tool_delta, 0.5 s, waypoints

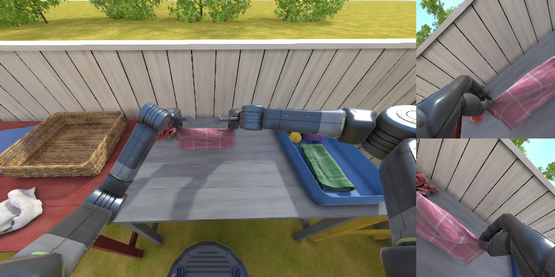R 106 420 483, -2 97 24, -7 -24 97, 0, tips 15 38 125, 22 51 126, 5 53 126, -13 47 122, -28 49 110. L -134 415 482, 2 97 24, -6 24 -97, 0, tips 18 -43 124, 23 -56 127, 5 -46 123, -13 -47 122, -28 -49 109. Base. Head 0 43. Camera 1382, 0 71 70, 100 0 0

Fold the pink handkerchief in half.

Rt504539480i496478490m500488494r500500500l500501500 L500500500t502466481i496525488m501505497r500500500l500499500 B500500500
